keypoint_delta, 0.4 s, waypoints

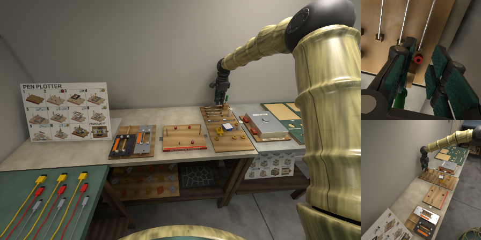R 261 482 805, 4 100 0, -8 0 100, 25. Base. Head -3 39. Camera 550, 0 63 78, 100 0 0

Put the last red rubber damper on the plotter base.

R500539497 B500500500
